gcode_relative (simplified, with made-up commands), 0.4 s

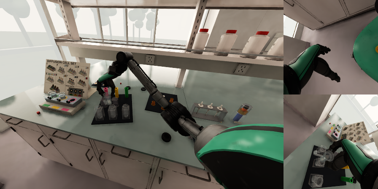R 582 -134 1058, 1 0 -100, 67 74 0, 35, tips 15 22 124, 24 73 125, 6 71 125, -11 43 56, -22 42 51. L 130 312 420, -13 16 -98, -99 7 14, 96, tips 15 12 123, 21 -106 124, 4 -106 125, -13 -107 122, -28 -104 102. Base. Head -32 28. Camera 118 -51 1344, 70 -47 -54, -53 -85 5

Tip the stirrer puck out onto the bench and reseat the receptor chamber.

T1 G91 G1 X0.4 Y0.4 Z-0.2 A0.0 B0.0 C0.0 S19.8
M100 (base) -16.1 -14.8 1.2
